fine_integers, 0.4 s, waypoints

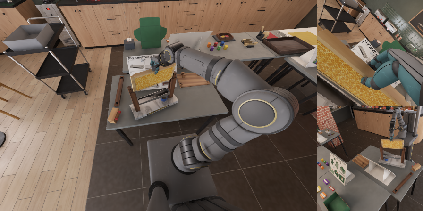R 497 98 377, 12 14 -98, 95 29 15, 16, tips 11 24 104, 18 53 105, 3 54 105. Base. Camera 9 148 770, 54 -8 -84, -15 -99 0
49699,9820,37726,18459,25090,2819,1633,1114,2432,10392,1792,5292,10506,328,5358,10512,0,0,0

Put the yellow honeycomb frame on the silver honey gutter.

50846,9575,37747,18701,24953,2629,141,1393,4730,9503,1720,4033,10059,407,4163,9937,-16,11,0
